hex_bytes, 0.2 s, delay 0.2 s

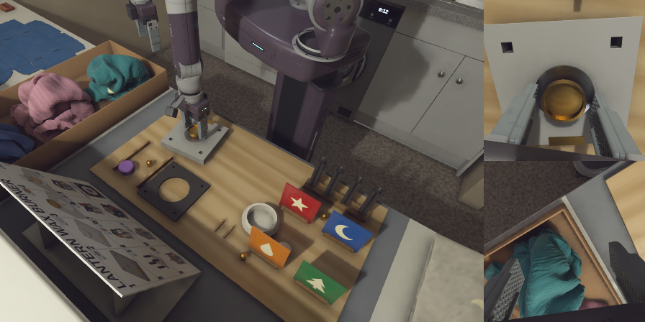R -271 514 910, 0 100 0, 56 0 -83, 94. L -109 659 659, 1 100 0, -76 1 65, 57. Base. Camera 720, 4 78 63, 100 -6 0

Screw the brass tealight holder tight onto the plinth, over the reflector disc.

80080080080080080000080380280481080C2D8638800800800
